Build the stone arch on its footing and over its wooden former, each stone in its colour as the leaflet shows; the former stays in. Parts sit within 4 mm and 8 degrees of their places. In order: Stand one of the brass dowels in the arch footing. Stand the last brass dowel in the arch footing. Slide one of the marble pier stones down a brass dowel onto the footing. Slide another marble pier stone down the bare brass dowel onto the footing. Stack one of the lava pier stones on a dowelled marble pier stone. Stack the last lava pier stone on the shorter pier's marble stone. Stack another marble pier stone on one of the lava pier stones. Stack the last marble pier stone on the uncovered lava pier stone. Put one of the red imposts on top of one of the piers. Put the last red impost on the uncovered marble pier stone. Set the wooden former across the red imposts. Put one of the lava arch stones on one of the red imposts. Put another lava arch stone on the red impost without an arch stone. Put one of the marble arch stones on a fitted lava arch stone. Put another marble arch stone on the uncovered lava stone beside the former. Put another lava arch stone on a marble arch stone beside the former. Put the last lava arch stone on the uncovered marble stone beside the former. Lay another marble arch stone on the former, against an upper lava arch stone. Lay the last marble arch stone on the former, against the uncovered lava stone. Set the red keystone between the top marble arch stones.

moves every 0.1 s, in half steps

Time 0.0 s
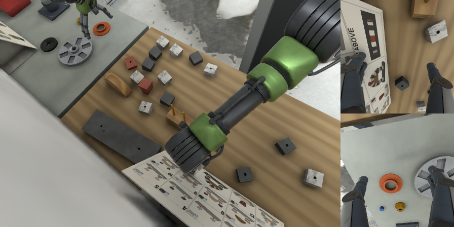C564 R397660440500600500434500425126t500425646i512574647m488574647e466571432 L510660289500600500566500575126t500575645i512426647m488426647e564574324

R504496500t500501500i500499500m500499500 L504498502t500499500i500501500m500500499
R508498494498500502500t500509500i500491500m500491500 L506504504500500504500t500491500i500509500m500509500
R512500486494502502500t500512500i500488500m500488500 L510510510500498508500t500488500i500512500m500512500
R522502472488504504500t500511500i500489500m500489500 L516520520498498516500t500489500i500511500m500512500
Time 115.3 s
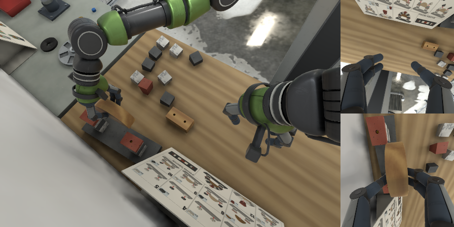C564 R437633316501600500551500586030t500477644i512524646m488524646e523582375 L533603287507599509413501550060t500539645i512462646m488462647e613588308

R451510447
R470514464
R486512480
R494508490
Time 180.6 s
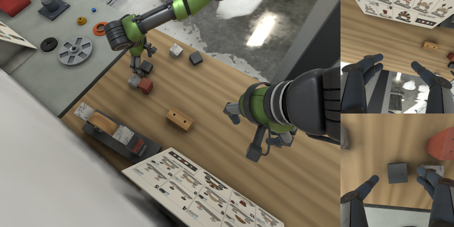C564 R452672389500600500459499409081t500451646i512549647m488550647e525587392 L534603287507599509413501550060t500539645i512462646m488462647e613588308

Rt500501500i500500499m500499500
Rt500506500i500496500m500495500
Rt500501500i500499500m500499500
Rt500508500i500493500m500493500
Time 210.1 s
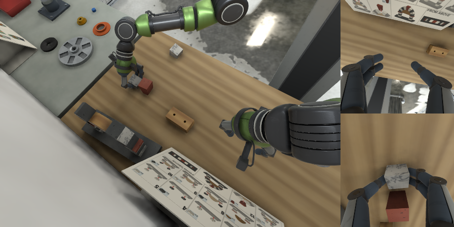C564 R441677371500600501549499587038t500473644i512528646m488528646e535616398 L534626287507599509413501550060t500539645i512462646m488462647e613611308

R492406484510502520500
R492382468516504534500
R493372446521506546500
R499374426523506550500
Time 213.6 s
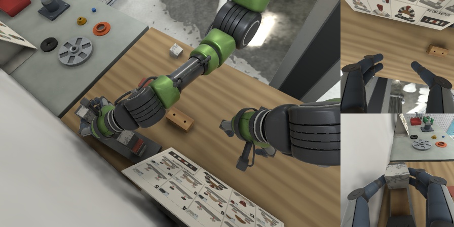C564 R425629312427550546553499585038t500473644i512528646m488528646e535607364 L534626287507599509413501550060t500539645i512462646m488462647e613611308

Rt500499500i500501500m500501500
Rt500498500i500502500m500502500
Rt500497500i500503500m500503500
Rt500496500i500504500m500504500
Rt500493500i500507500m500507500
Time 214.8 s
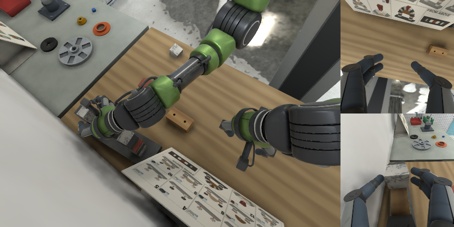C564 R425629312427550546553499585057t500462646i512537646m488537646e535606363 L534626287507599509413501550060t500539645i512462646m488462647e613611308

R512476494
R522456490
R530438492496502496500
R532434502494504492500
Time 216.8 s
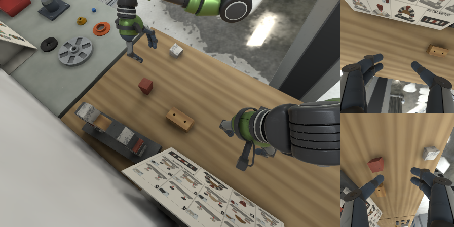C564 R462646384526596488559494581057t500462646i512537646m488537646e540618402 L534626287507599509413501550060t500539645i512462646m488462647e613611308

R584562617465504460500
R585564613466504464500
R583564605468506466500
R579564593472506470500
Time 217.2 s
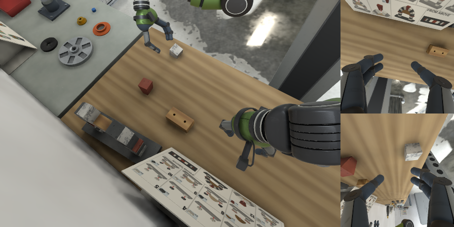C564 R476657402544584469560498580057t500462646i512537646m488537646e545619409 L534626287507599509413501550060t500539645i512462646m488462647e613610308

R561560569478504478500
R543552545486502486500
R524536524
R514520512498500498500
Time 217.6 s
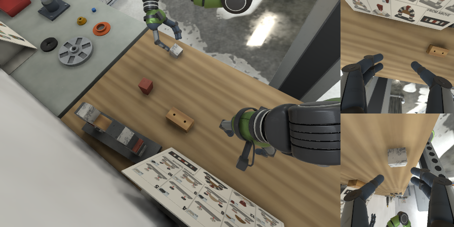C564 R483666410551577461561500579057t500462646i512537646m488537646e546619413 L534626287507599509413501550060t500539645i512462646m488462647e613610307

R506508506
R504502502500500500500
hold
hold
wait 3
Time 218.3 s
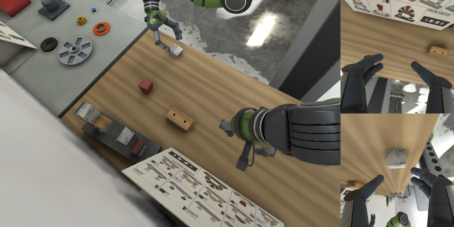C564 R484666410551577461561500579057t500462646i512537646m488537646e546619413 L534626287507599509413501550060t500539645i512462646m488462647e613610308

R504518500
R504538500
R506550500
R504550500t500504500i500496500m500496500
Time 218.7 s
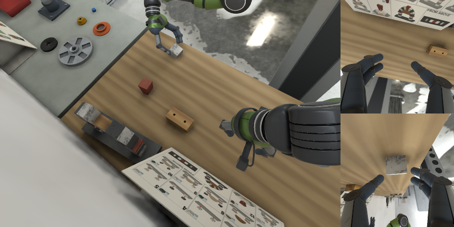C564 R484672410551577461561500579057t500462646i512537646m488537646e546619413 L534626287507599509413501550060t500539645i512462646m488462647e613610308

R504540500500502500500t500512500i500488500m500488500
R502530500t500512500i500488500m500488500
R502516500t500504499i500497500m500498500
Rt500510497i500493498m500493498
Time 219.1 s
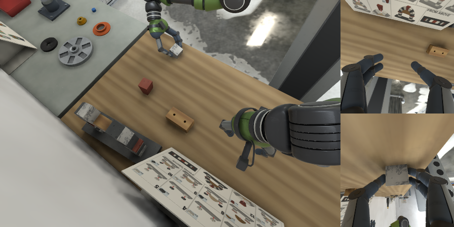C564 R484677410551576460562500579042t500470646i512529647m488529647e545618414 L534626287507599509413501550060t500539645i512462646m488462647e613610308

Rt500518493i500487496m500486496
Rt500522492i500483495m500482495
hold
Rt500521493i500482495m500482495
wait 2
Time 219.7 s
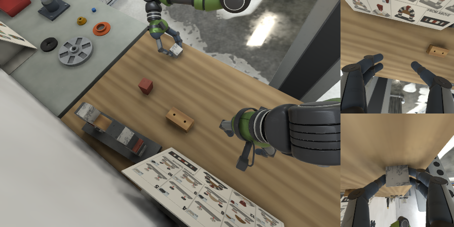C564 R484678410551576460562500579038t500473644i512528646m488528646e545619414 L534626287507599509413501550060t500539645i512462646m488462647e613610308

R500474496502500502500
R492448488508500506500
R476424462520498518500
R459414437532498528500
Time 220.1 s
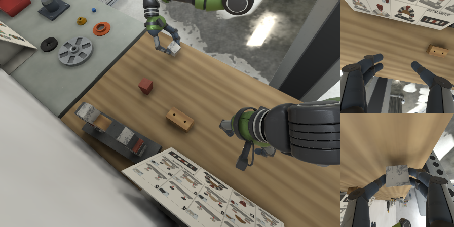C564 R481670407546582466562498579038t500473644i512528646m488528646e547619412 L533626287507599509413501550060t500539645i512462646m488462647e613610308

R447410413540496537500
R441410399545498543500
R439412389543498545500
R440414385541498547500
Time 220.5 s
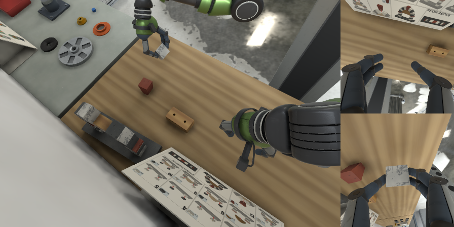C564 R470655390525596490561492578038t500473644i512528646m488528646e551621405 L534626287507599509413501550060t500539645i512462646m488462647e613610308

R444416383537496548500
R448420381533496550500
R452422377531496550500
R454424375529496550500
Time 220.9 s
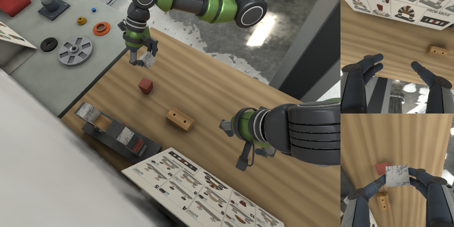C564 R460643370497599511562493578038t500473644i512528646m488528646e550621398 L534626287507599509413501550060t500539645i512462646m488462647e613610308

R458424373527496550500
R462426370527494550500
R466428368525494550500
R470432366527494550500
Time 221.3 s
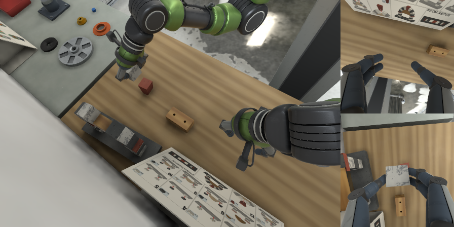C564 R452631349469591526561498579038t500473644i512528646m488528646e547619389 L534626287507599509413501550060t500539645i512462646m488462647e613610308

R472434364527494550500
R474438364529494550500
R474446360529492550500
R474458360531492550500
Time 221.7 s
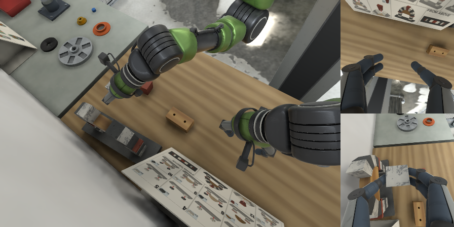C564 R446621326444573539558501581038t500473644i512528646m488528646e545615376 L534626287507599509413501550060t500539645i512462646m488462647e613611308

R474480364529490546500
R474500376527488540500
R479520406520488528500
R485532438514490518500
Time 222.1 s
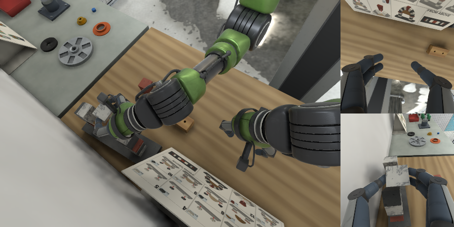C564 R441620306428553544553501585038t500473644i512528646m488528646e543610364 L534626287507599509413501550060t500539645i512462646m488462647e613611308

R492530470508494510500t500520494
R496520488
hold
hold
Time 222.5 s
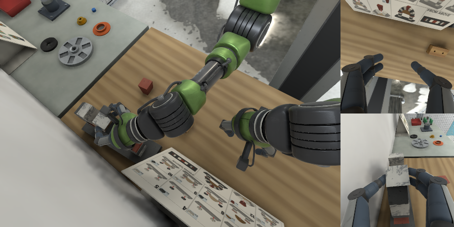C564 R440624303426550544551500586038t500473644i512528646m488528646e543609362 L534626287507599509413501550060t500539645i512462646m488462647e613611308

hold
hold
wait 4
R498506502500502502500
R496516504502502502500
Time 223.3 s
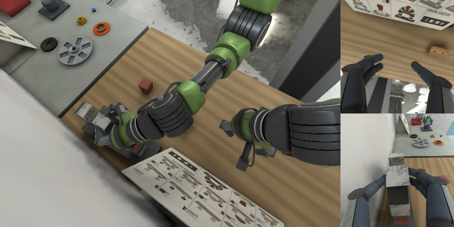C564 R440625303426550545552500586038t500473644i512528646m488528646e542609362 L534626287507599509413501550060t500539645i512462646m488462647e613611308

R496518504
R498514504
R500512502
R500510502
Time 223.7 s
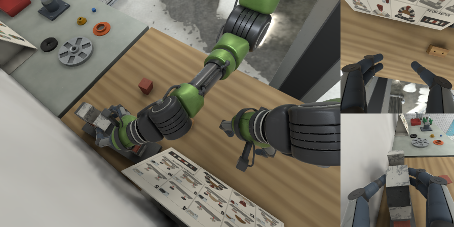C564 R439628303426549546552500585038t500473644i512528646m488528646e542609362 L534626287507599509413501550060t500539645i512462646m488462647e613611308

hold
Rt500515496i500486496m500486496
Rt500505499i500495499m500495499
Rt500499500i500501500m500501500
Rt500498500i500502500m500502500
Rt500497500i500503500m500503500
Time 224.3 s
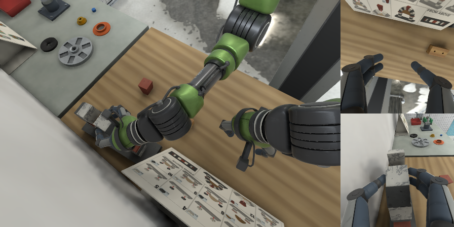C564 R439628303426549545552500585043t500470645i512530646m488530646e542609362 L534626287507599509413501550060t500539645i512462646m488462647e613611308

Rt500497500i500504500m500504500
Rt500493500i500507500m500507500
Ri500505500m500505500
hold
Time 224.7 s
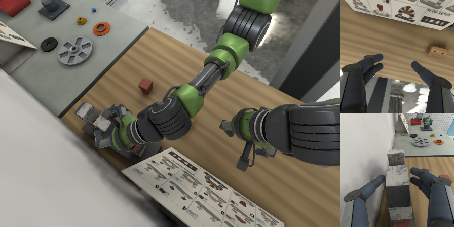C564 R439628303426549545552500585055t500464645i512536646m488536646e542609362 L534626287507599509413501550060t500539645i512462646m488462647e613611308

Rt500497500
Ri500501500
Rt500499501
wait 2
R514476496
R526456492t500499500i500502500m500502500
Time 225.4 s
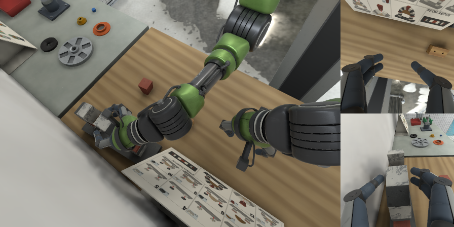C564 R440627303426549545552500585057t500462646i512537646m488536646e542609362 L534626287507599509413501550060t500539645i512462646m488462647e613611308

R540440505494500496500
R548442531488500492500
R551462569480500484500
R547486603476500476500
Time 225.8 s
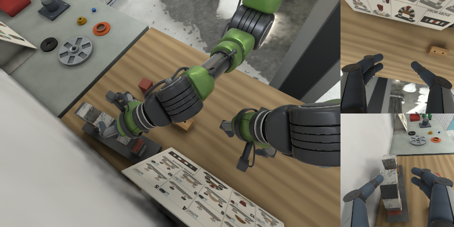C564 R447619309429557541552503585060t500461646i512538646m488538646e546612366 L534626287507599510413501550060t500539645i512462646m488462647e613611308

R540512623472500468500
R532532634470500464500
R524552630469498458500
R518568626469498452500
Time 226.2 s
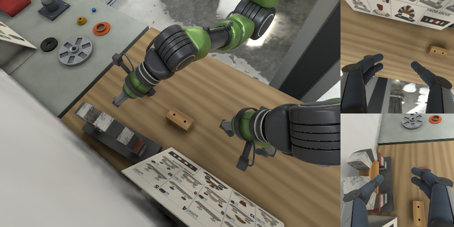C564 R453625331443577528552507585060t500461646i512538646m488538646e551619382 L534626287507599509413501550060t500539645i512462646m488462647e613611308

R514578618471498448500
R511584614471498446500
R507592608473496444500
R505596602473494442500
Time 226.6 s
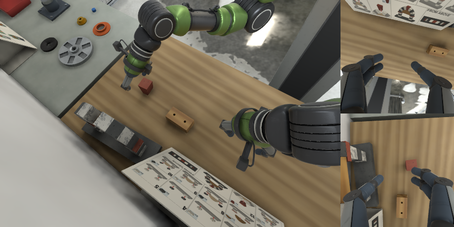C564 R454641349470594513552505585060t500461646i512538646m488538646e553621392 L534626287507599509413501550060t500539645i512462646m488462647e613610308

R501596588475494444500
R499590574479494450500
R499576552486496464500
R502562532490498478500
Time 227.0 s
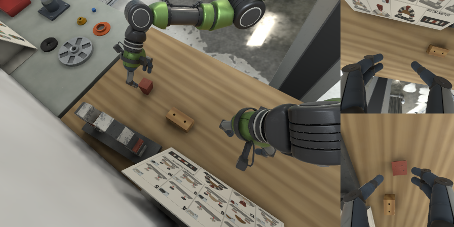C564 R455656361496600502550500586060t500461646i512538646m488538646e548620396 L533626287507599509413501550060t500539645i512462646m488462647e613610308

R504540514
R504522506498500496500
hold
hold
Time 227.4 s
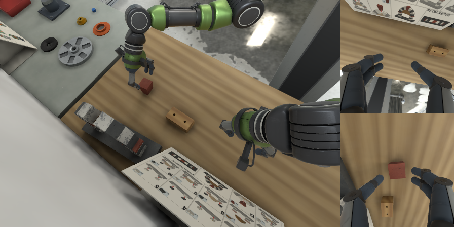C564 R455661362500600500550500586060t500461646i512538646m488538646e547620397 L534626287507599509413501550060t500539645i512462646m488462647e613611308

hold
hold
R502498500
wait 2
R502518500
R502538500
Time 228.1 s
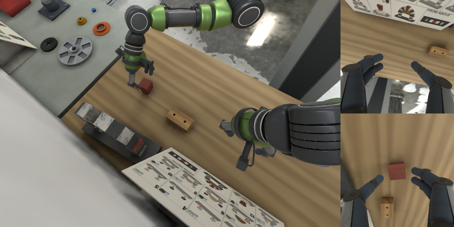C564 R455662362500600500550500586060t500461646i512538646m488538646e547620397 L534626287507599509413501550060t500539645i512462646m488462647e613610308

R504550500
R504550500t500504500i500496501m500496501
R504540500t500512500i500488501m500488501
R502530500t500512500i500488500m500488500
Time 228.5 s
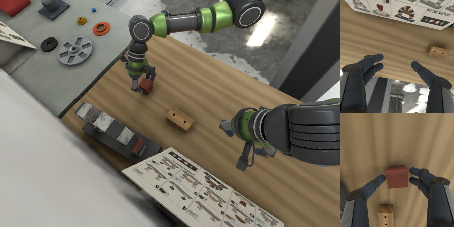C564 R455671362500600500550500586047t500468646i512532647m488531647e548620397 L534626287507599509413501550060t500539645i512462646m488462647e613610308

Rt500501500i500499500m500499500
R502506500t500506498i500495498m500495498
Rt500515495i500489497m500489497
Rt500524492i500481495m500481495
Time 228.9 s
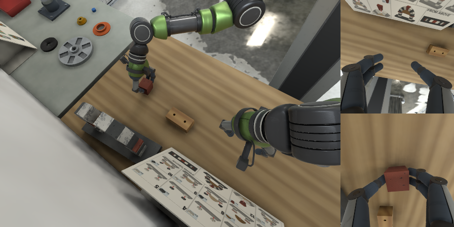C564 R455672362500600500550500586039t500472644i512528646m488528646e548620397 L534626287507599509413501550060t500539645i512462646m488462647e613610308

hold
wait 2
R502468500498500502500
R502436498498500506500
R500394492496502516500
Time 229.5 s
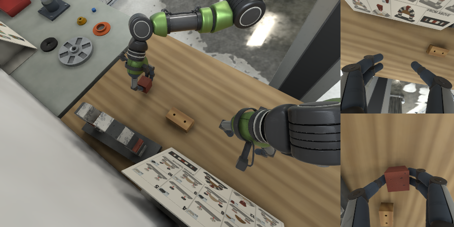C564 R454666362498600499550502586038t500473644i512528646m488528646e549620397 L533626287507599509413501550060t500539645i512462646m488462647e613611308

R500368484494502526500
R494354472490504530500
R485352460490502530500
R473358444490502524500
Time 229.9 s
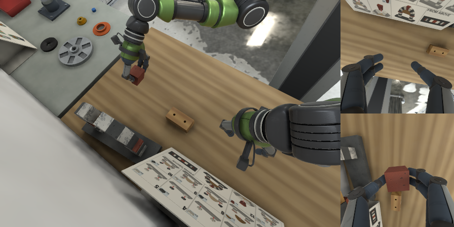C564 R452643357481598495550514585038t500473644i512528646m488528646e551621397 L534626287507599509413501550060t500539645i512462646m488462647e613611308

R463366430492500520500
R457374417492498514500
R455382407492498508500
R457390397494496502500
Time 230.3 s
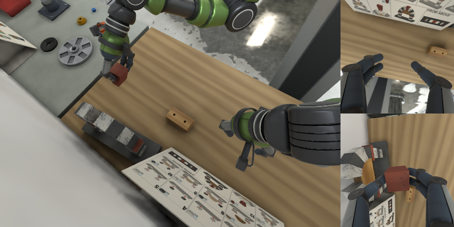C564 R444622343474596490548522585038t500473644i512528646m488528646e540617390 L533626287507599509413501550060t500539645i512462646m488462647e613610308

R459400389496496498500
R458416381500498488500
R454434377504498480500
R454456385510500472500
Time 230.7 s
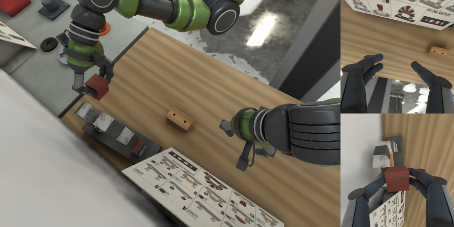C564 R436609322482598491549517586038t500473644i512528646m488528646e523606378 L534626287507599509413501550060t500539645i512462646m488462647e613611308

R459476401514500470500
R471496426514502472500
R483508450510502478500
R494512472508502486500
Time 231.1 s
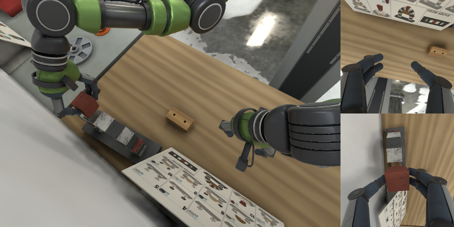C564 R431609310498600498551503586038t500473644i512528646m488528646e511590366 L533626287507599509413501550060t500539645i512462646m488462647e613611308

R500508486504500492500
R502502494
hold
hold
hold
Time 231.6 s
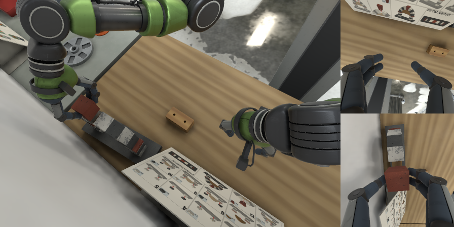C564 R431610309500600500551500586038t500473644i512528646m488528646e509588365 L534626287507599509413501550060t500539645i512462646m488462647e613611308

hold
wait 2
R502516500502500500500
R498534500
R498544500
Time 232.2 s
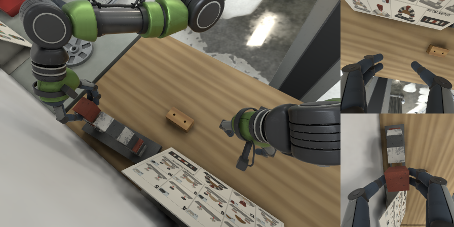C564 R430614309501600500551499586038t500473644i512528646m488528646e509588365 L534626287507599509413501550060t500539645i512462646m488462647e613611308

R500542502
R502536502
R504532502
R504524500
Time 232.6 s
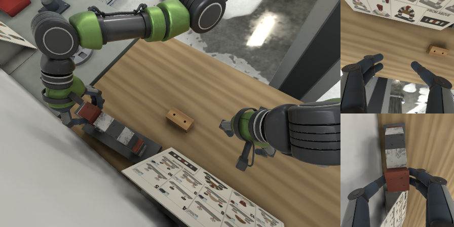C564 R430621309501600500551499586038t500473644i512528646m488528646e510590366 L534626287507599509413501550060t500539645i512462646m488462647e613611308

R504516500
R504510500
R504508500
hold
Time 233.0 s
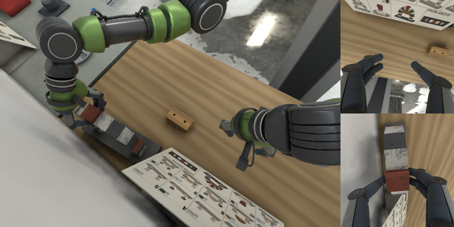C564 R430623309501600500551499586038t500473644i512528646m488528646e511591366 L534626287507599509413501550060t500539645i512462646m488462647e613611308

R504502500t500515496i500486497m500486497
Rt500505499i500495499m500495499
Rt500499500i500501500m500501500
Rt500498500i500502500m500502500
Rt500497500i500503500m500503500
Rt500496500i500504500m500504500
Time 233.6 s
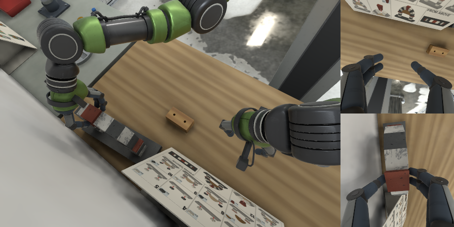C564 R430624309500600500551499586044t500469645i512531646m488531646e511591366 L534626287507599509413501550060t500539645i512462646m488462647e613611308

Rt500491500i500508500m500508500
hold
hold
Rt500498501i500502500m500502500
hold
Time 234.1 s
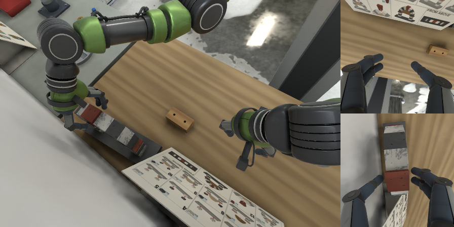C564 R430624309500600500551499586060t500461645i512538646m488538646e511591366 L534626287507599509413501550060t500539645i512462646m488462647e613611308

hold
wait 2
R504474500
R506450504t500496500i500504500m500504500
R514436516498498504500t500487500i500513500m500513500
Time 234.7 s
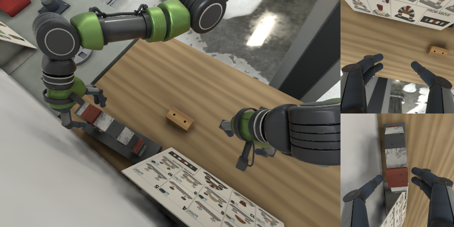C564 R430619309500600500551500586063t500459646i512540646m488540646e511590366 L534626287507599509413501550060t500539645i512462646m488462647e613611308

R524442534496496508500t500480500i500520500m500520500
R535462552490490518500i500516500m500516500
R543480563486484526500
R549494571480480534500
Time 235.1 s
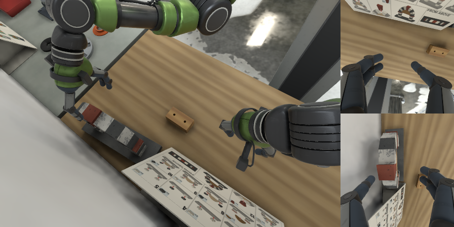C564 R434613316492600495546508588098t500442646i512557647m488557647e516598371 L534626287507599509413501550060t500539645i512462646m488462647e613611308

R553500575477476540500
R555506579475474546500
R557508581473472548500
R557510583473472548500
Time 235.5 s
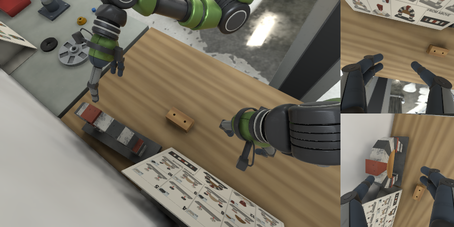C564 R443614330466591476525533591100t500441646i512558647m488558647e533613385 L534626287507599509413501550060t500539645i512462646m488462647e613611308

R555510581475472546500
R549510571478478538500
R541508557484484530500
R526504538488490520500
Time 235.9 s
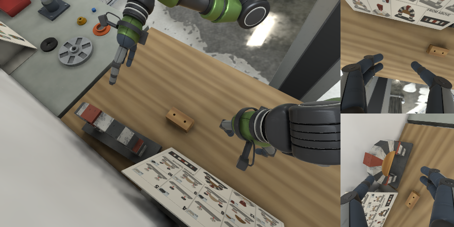C564 R451615341451578461505547588100t500441646i512558647m488558647e552621397 L534626287507599509413501550060t500539645i512462646m488462647e613610308

R516502522
hold
hold
hold
